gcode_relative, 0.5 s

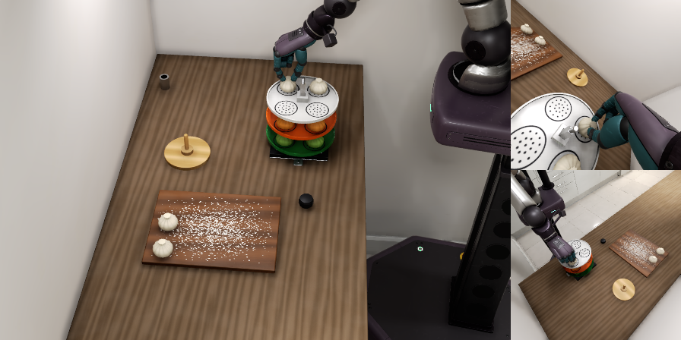R 512 19 179, 0 0 -100, 97 24 0, 2, tips 15 35 124, 16 61 125, 7 43 69, -10 41 61, -22 40 55. Base. Camera 235 1464 1309, 17 -69 -71, -97 -24 0

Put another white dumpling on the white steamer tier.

G91 G1 X-0.1 Y0.2 Z1.5 A0.0 B0.0 C0.0 S12.8
M100 (thumb) -0.3 -12.7 1.3
M100 (index) -0.7 12.6 1.3
M100 (middle) 0.0 0.0 1.1
M100 (ring) 0.0 -0.1 1.1
M100 (little) -0.1 0.0 1.0
